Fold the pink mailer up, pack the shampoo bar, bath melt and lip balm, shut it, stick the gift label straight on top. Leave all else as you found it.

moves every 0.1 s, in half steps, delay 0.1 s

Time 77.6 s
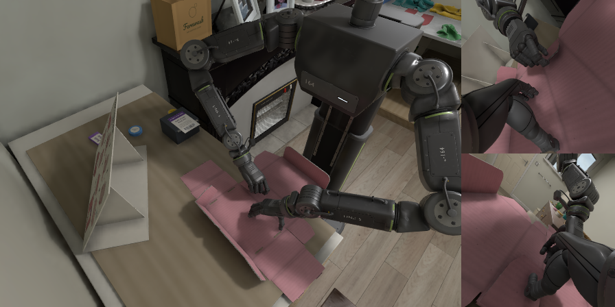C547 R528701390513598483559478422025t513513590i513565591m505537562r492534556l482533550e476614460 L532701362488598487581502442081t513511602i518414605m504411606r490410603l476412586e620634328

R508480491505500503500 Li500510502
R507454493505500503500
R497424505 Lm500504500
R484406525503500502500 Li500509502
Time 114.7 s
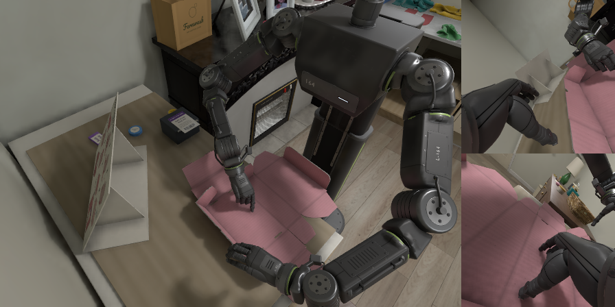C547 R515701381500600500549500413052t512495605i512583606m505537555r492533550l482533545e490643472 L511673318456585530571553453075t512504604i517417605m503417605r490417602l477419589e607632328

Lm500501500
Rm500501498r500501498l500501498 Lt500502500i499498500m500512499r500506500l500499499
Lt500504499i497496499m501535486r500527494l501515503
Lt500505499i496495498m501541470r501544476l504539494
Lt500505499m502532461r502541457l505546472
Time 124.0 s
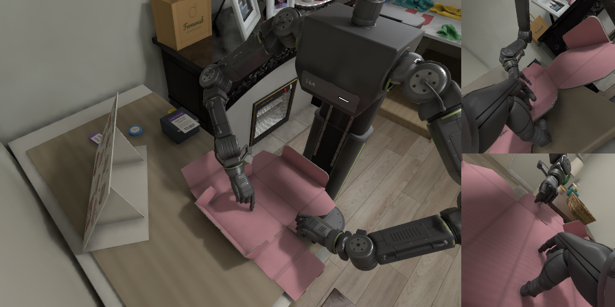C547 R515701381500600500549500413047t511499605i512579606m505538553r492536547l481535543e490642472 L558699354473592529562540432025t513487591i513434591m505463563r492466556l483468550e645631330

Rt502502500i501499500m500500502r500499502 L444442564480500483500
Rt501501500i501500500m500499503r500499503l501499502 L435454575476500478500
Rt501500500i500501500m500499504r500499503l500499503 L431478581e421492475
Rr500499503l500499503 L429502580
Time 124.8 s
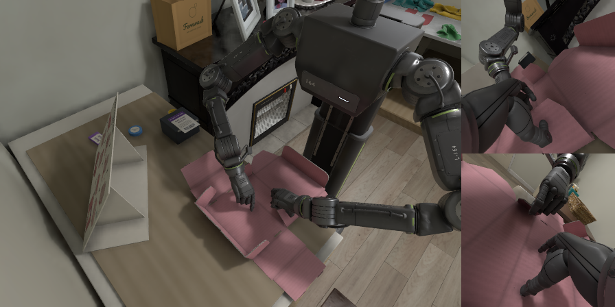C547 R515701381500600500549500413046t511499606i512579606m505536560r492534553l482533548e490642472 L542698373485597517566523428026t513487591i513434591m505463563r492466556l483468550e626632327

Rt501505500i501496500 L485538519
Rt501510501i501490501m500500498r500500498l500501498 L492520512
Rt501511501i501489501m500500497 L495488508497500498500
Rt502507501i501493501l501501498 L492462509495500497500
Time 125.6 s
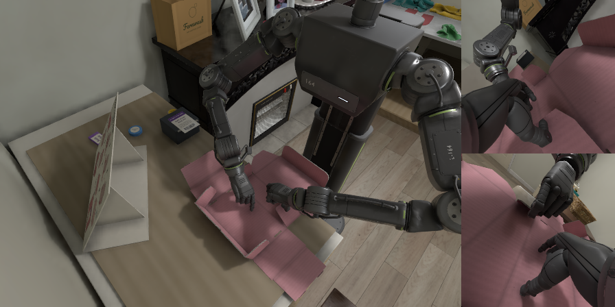C547 R515701381500600500549500413047t511499605i512580606m505537556r492535550l482534545e490642472 L542688373488598513566518427026t513487590i513434592m505463563r492466556l483468550e626628324

R500500504t501499500i500501500m500500502r500500502l500499502 L535426427
R498482503m500500503l500500501 L528456401
R489478484500494500500t501497500i500502500m500500503l500500501 L525480380
R481478459500488500500t501494499i501504499m500500504r500499502l500499502 L524492370
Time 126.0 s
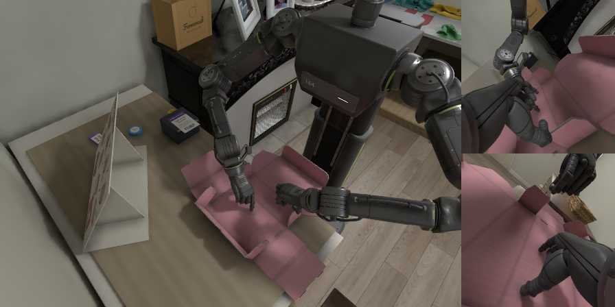C547 R515700381500600501550500413048t512498605i512581606m505536558r492534552l482534546e490642472 L546681361489599513567517427025t513487590i513434591m505463563r492466556l483468550e634620322

R469486430500480500500t500494499i500506499m500500504r500499504l500499503 L531504370
R462494411500474500500t500495499l500499503 L539516373
R461506413500474500500 L555534386
R467516426498478499500 L569548401
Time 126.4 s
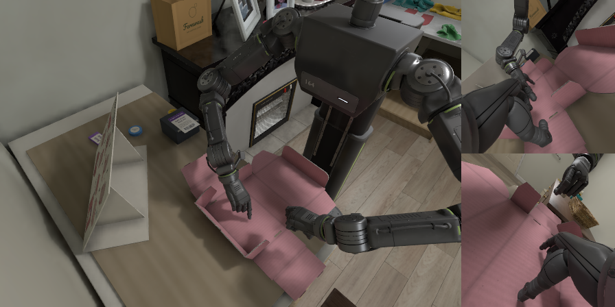C547 R510699369500600501560501420058t512491604i512587604m505536562r492533555l482533550e490641459 L551682341488598513566518427025t513487590i513434591m505463563r492466556l483468550e639618323

R478528453 L580562416e536500511
R490534475497492501500 L585566431
R497528491 L577562443
L563552458
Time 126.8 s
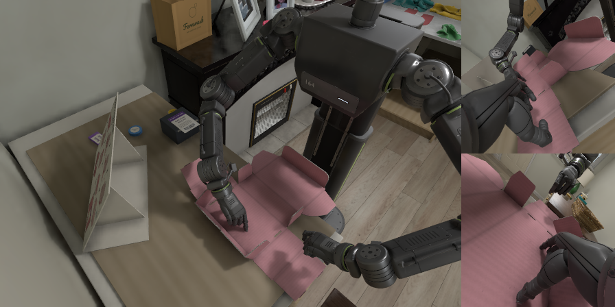C547 R507701363501600500565499424060t514489603i513587605m505536562r492533555l482532550e493641451 L563692329488598513566518427025t513487590i513434592m505463563r492466556l483468550e644619325

L540536471
Rt498503501
Rt498504501i500501500
Rt497505501
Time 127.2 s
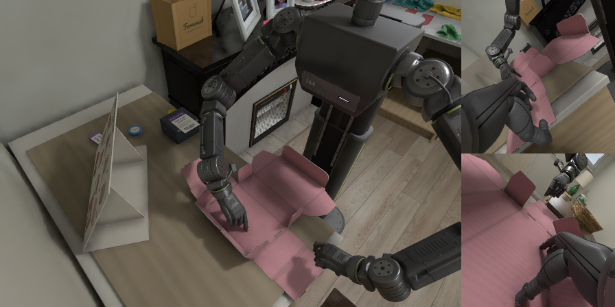C547 R507702363501600499565499424060t514489603i513586605m505536562r492533555l482532550e493641450 L568696325488598513566518427025t513487590i513434592m505463563r492466556l483468550e645620325

hold
Rt497506502
Rt496507502
hold
Rt495508502i499502499
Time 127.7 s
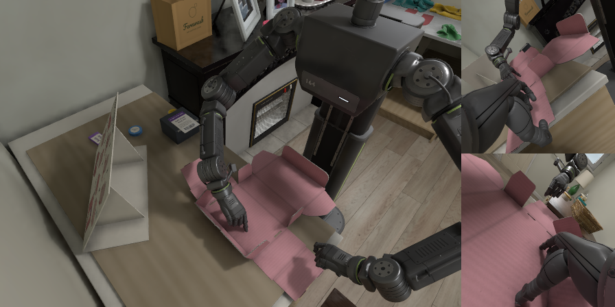C547 R507702363501600499565499424060t514489603i513586605m505536562r492533555l482532550e493641450 L568696325488599513566517427025t513487590i513434592m505463563r492466556l483468550e645620325

L498500496
Rt495508502
Rt495509502
R498518503502500501500 L498502499
Ri499503499
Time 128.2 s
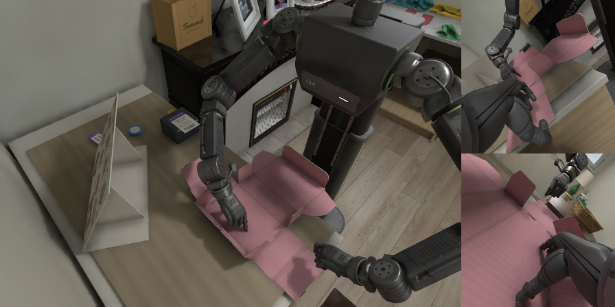C547 R507702363501600500565500424060t514490603i513587604m505536562r492533555l482532550e493641450 L568696325488599513566517427025t513487590i513434592m505463563r492466556l483468550e645620325

Rt494510502
hold
Rt496506501i499499500 L499512502506500506500
Rt498508502i500492502m500500499r500500499 L496534502515500514500
Rt499516503i500485503m500500497r500500498l501500498 L495552504521500519500
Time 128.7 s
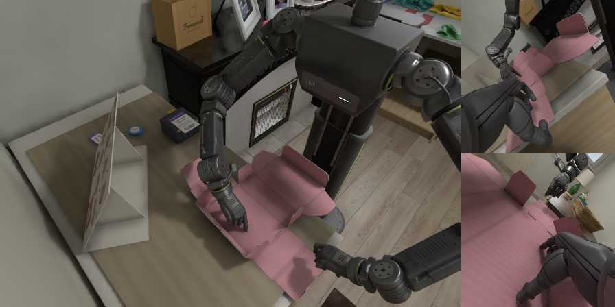C547 R507702363500600500565500424060t514490603i513588604m505536562r492533555l482532550e493641450 L568698325486598515566520428025t513487590i513434591m505463563r492466556l483468550e644622326

Rt499517504i500484504r500500497 L495560504521500519500
Rt499513503i500489503m500500497 L494550506516500515500
Rt499510502i500492502m500500497r500500498l501500498 L492532509
Rt498507502i500495501r500500498 L490516512
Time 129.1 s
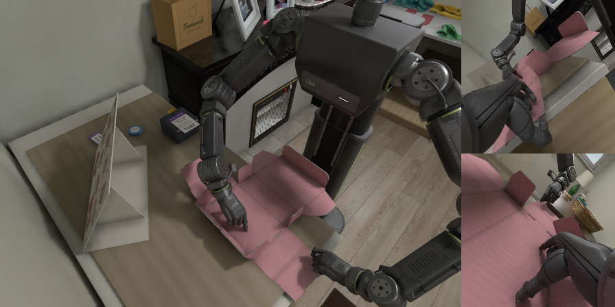C547 R507701363501600500565499424059t515490603i513585605m505537558r492533553l483532548e493641450 L567705326478594525563533430025t513487590i513434592m505463563r492466556l483468550e640629328

Rt498506502i500497501m500500497l500500498 L489504514
Rt498506502i500499501m500500499r499501499l500501499 L489496514
L490488512
Rt498505501i500499500m500500502l500501501 L490480512
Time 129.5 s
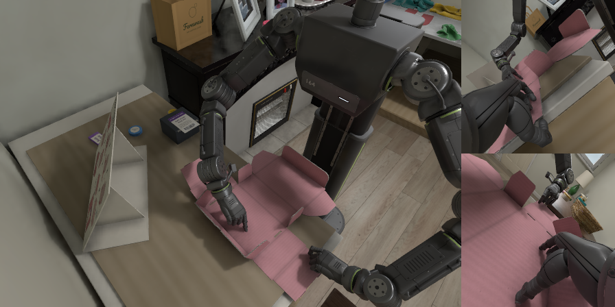C547 R507702363501600499565499424059t515489603i513585605m505537556r492534551l483533546e493641450 L566706328477594525563534430025t513487590i513434591m505463563r492466556l483468550e640630328

Rr500500501 L490474512
Rt498504501i499500500m500500503r500500502 L486464515502500501500e510478492
Rl500500501 L483450520e512470489
Rm500500502l500499502 L474432529503500502500
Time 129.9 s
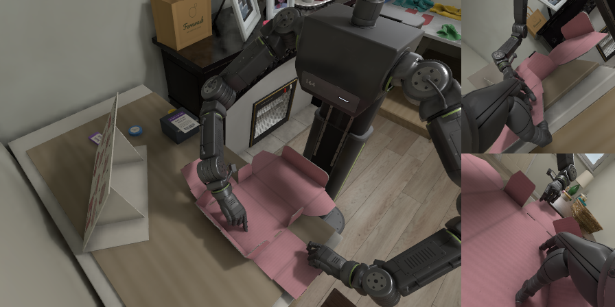C547 R507702363501600499565499424059t515489603i513586605m505536559r492534553l482534547e493641451 L564701330477594525563534431026t513487590i513434591m505463563r492466556l483468550e641627327

Rt498503501r500500501 L467418536
Rm500500501r500500501 L462408544
Rm500500501r500500501 L459404549
Ri499500500 L451406557502500501500
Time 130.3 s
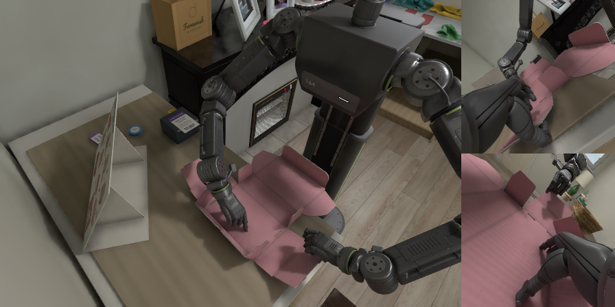C547 R507702363501600499565499424059t515489603i513586605m505536560r492534554l482533549e493641450 L559688336476594526563535431026t513487590i513434591m505463563r492466556l483468550e644621326

Rr500500501 L447414563
L440426571
L434438576e468490487
Rm500500501 L433450578
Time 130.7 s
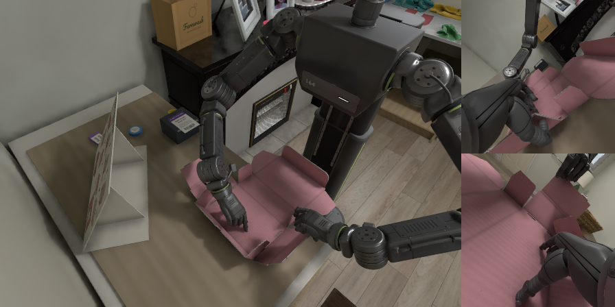C547 R507702363501600499565499424059t514490603i513587605m505536561r492534555l482533549e493641450 L549675348476594526563535431026t513487590i513434591m505463563r492466556l483468550e642619324

Rl500500501 L436464573
L455476547500500500500t499499500
L480484506498500499500
L502488463497500498500
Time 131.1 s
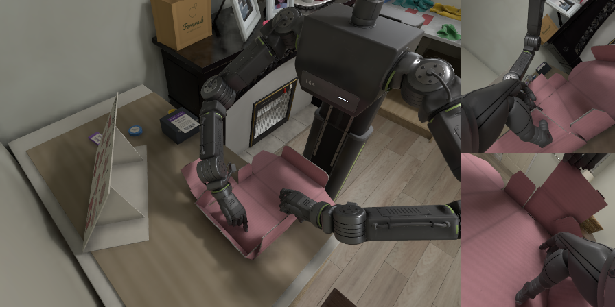C547 R507702363501600500565499424060t514489603i513587605m505536562r492534555l482533550e493641450 L543671355477594526563535431026t513487591i513434591m505463563r492466556l483468550e636619322

L517488430495500497500
L519476419491500492500t500499500
L510454418487500487500
L509452449479498489500i500502500
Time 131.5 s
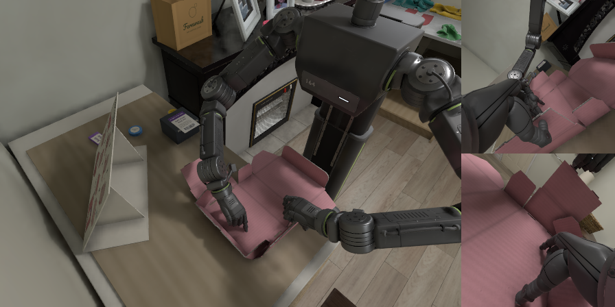C547 R507702363501600500565499424060t514489603i513587605m505536562r492534555l482533550e493641450 L545668344479595522564530430025t513487591i513434591m505463563r492466556l483468550e638616322

L517470499469496497500t501495499i501506499m500500498r500500498l500499499
L527496546459496504500t501494499i501507498m500500497l500500498
L537512576455494511500t501500500i500499500m501500500r500501500l500499500e549472508
L540520590452496515500m500500501r500500501l500500501e547478509
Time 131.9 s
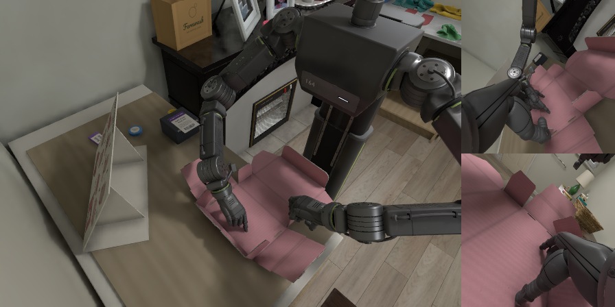C547 R507702363501600500565499424060t515489603i513587605m505536562r492534555l482533550e493641450 L548665345480598503566516427018t514482590i514440590m505463561r492466554l482467549e642611322

L541522595454496516500
L539534594458498518500
L534554587460498517500
L526570567469498515500
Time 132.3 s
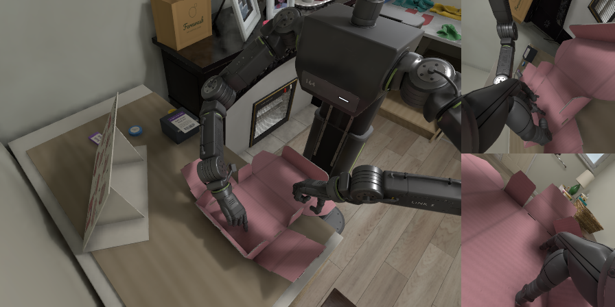C547 R507702363501600500565499424060t514489603i513587605m505536562r492534555l482533550e493641450 L555670359473594480567503426023t514485590i513436591m505463562r492466555l482467550e647611323

L515576543
L508564522
L502542508
hold
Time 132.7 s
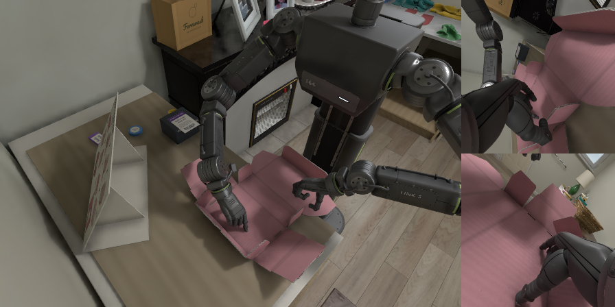C547 R507702363501600500565499424060t514489603i513587605m505536562r492534555l482533550e493641450 L557680364469591472567500426023t514485590i513436591m505463562r492466555l482467550e647618326

hold
hold
hold
hold
L499516497i500501500
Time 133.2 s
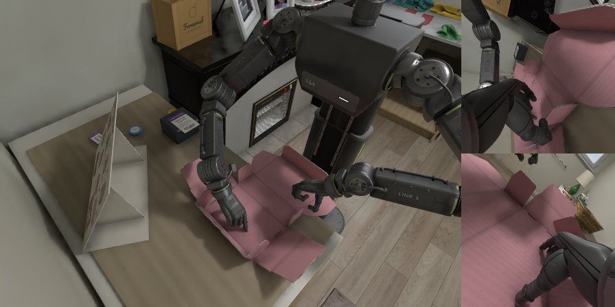C547 R507702363501600500565499424060t514489603i513587605m505536562r492534555l482533550e493641450 L557681364469591472567500426023t514485590i513436591m505463562r492466555l482467550e647619326

L499532497t500495499i501505499m500500499r500500499l500500499
L499544497t500498500i500502500m500500501r500501500l501500500
L501550498t500496499i501504499m500501500r500500499l500500499
L500550500t500491498i501509497m500500498r500500498l500500498
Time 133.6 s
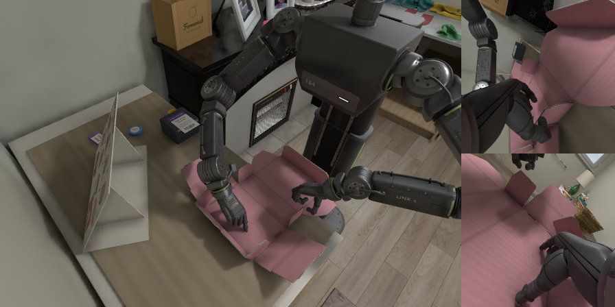C547 R507702363501600500565499424060t514489603i513587605m505536562r492534555l482533550e493641450 L557687363469591472567500426019t514482590i514439591m505464562r492467555l482467550e647621326

L500546500t500501500i500501500m501500500r500500501l500500501
L500532500t500503501i499497501m500500501r500500501l500500501
hold
Lt500502501
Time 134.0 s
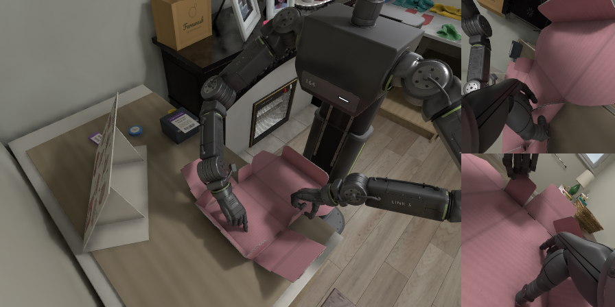C547 R507702363501600500565499424060t514489603i513587605m505536562r492534555l482533550e493641450 L557692363468591472567500426018t514482590i514439591m505464562r492466555l482467550e646624327

L498504499t500498500i500503500
Lt500495500i500504500
Li500504501
Li500504500
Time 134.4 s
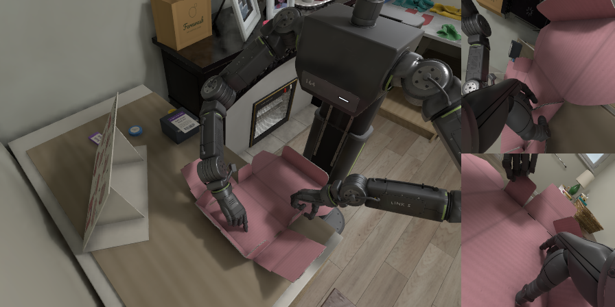C547 R507702363501600500565499424060t514489603i513587605m505536562r492534555l482533550e493641450 L557693363469591472567500426014t514479590i514442591m505464563r492466555l482467550e646624327

L500500500t501498500i501505500
Li501505500
Lt501498500i501505500
Lt500497500i500505500
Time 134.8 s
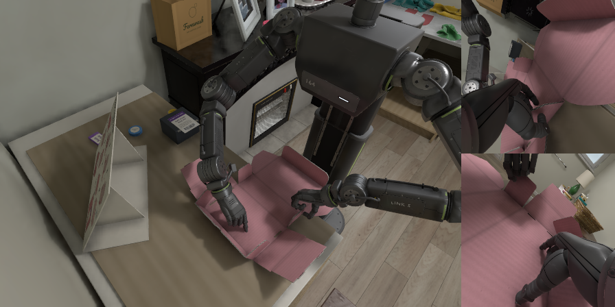C547 R507702363501600500565499424060t514489603i513587605m505536562r492534555l482533550e493641450 L557693363469591472567500426009t515477590i515448592m505464563r492466555l482467550e646624327

Lt500497500i500505500
Lt500497500i501505500
Lt500497500i501505500
Lt500497500i501505500
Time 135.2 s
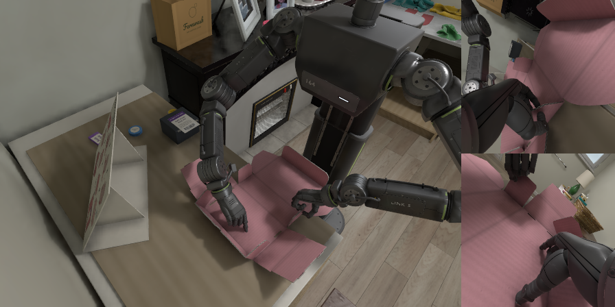C547 R507702363501600500565499424060t514489603i513587605m505536562r492534555l482533550e493641450 L557693363469591472567500426002t515473591i516453592m505464563r492466555l482467550e646624327

Lt500496500i500505500
Lt500496500
Lt500499499i500501499
Lt500494496i501505496m500500498r500500499l500500499
Lt501488493i502511492m500500497r500500497l501500498
Lt502484491i503513490
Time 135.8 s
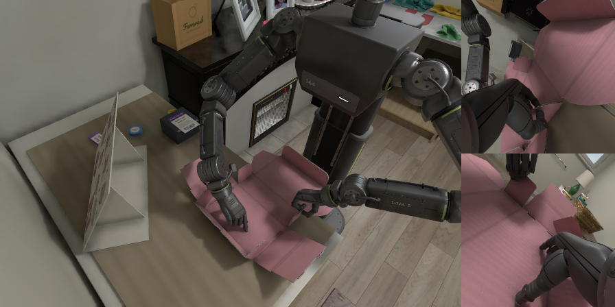C547 R507702363501600500565499424060t514489603i513587605m505536562r492534555l482533550e493641450 L557693363469591472567500426000t515470590i516458591m505463560r492466553l483467548e646624327

Lt502485491m500500497l501500498
Lt502484491i503515489r500500498l500500498
Lm500500497r500500498
L497498498501500498500r500500498l500500498
L486490489508500491500t502483490m500500497r500500498
L469478478517500480500
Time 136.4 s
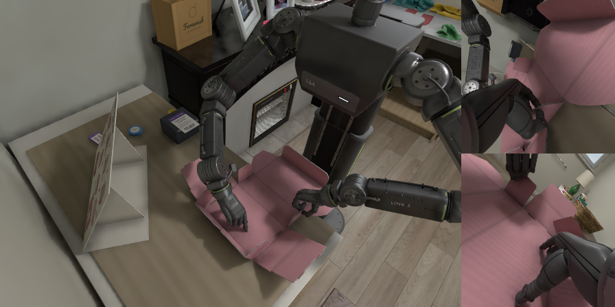C547 R507702363501600500565499424060t514489603i512587604m505536562r492534555l482533550e493641450 L557693363469591473567500426000t515470590i516459591m505463558r492467550l482467546e645623327

L456470465523500472500r500500498l500499498
L446470455528500468500i503514489m500500498r500499498
L439476451529500466500e415464469
L435484449531498467500e413476477
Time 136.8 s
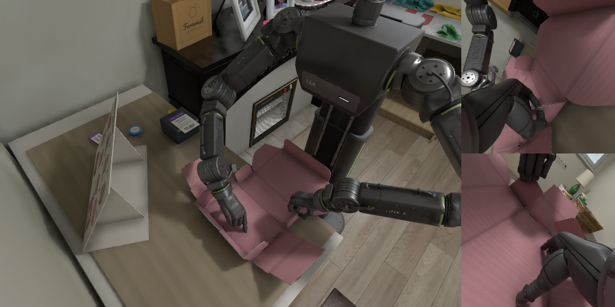C547 R507702362500600500565500424060t513489603i510587604m505536562r492534555l482533550e493641450 L551689358484598485567499426000t516471591i517460591m505462556r492466548l482466544e636618322

R501518506 L434496448531498467500m500500498r499499499l500499499e410490485
L434510448531498467500e409506494
L439524451531500467500
L444534457527500470500
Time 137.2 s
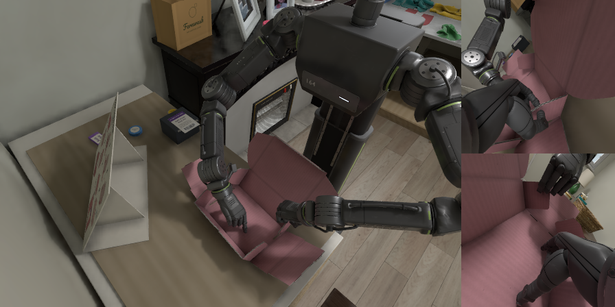C547 R507702362500600500564500423060t513489603i509587604m505536562r492534555l482533550e493641450 L542689351502600500567499426000t516471590i517460590m505461554r491465547l482465543e622617320

L457536467522500474500i503512491m500501498r500499499
L469536478514498478500
L481534485506498480500
L487532491502500482500
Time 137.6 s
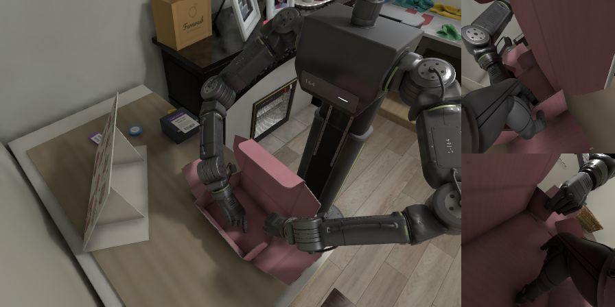C547 R507702362500600500564500424060t514489603i510587604m505536562r492534555l482533550e493641450 L537693347515598510568497426000t515471590i516459590m505462553r491464547l482465543e612621322

L493526496499500487500
L498520499498500492500
L501516498
hold
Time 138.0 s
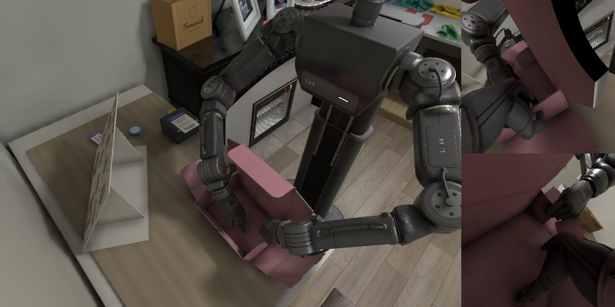C547 R507702363500600500564500423060t513489603i510587604m505536562r492534555l482533550e493641450 L536694346520597510567493426000t515471590i517459589m505462552r491464547l482465543e608622323

hold
R501492506
R501462506
R501420503e471466512
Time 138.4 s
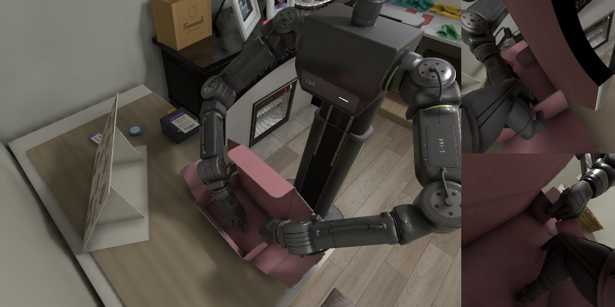C547 R507701363500600500565500424058t513491603i511587604m505536562r492534555l482533550e492641451 L536694346521597510567493426000t515471590i517459589m505462552r491464547l482465543e608622323

R496386500t500505502i502493502
R470384495500502500500t500514503i501484503m500500499r500500499l501500499
R438400489501506498500t500504500i501499500m500500501r500500501l501500500
R404432483501510498500t500504497i500499496
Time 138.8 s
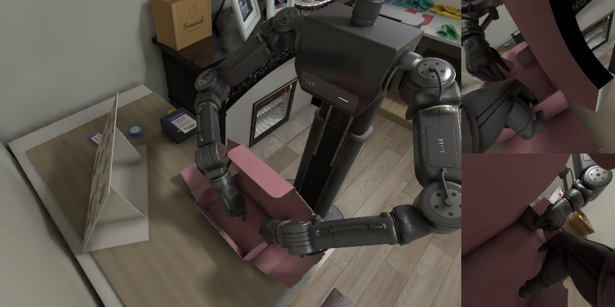C547 R502683362500600500563500423044t513500605i513578606m505536562r492534555l482533549e487634452 L536694346521597510567493426000t515471590i517459589m505463552r491464547l482465543e608621323

R381460478501512498500t500504491i500497488m500500501l500500501
R370486476500514500500t500509486i500490485
R375510476500512500500t500509488i500491489
R404544483499510502500t500507495i500496498
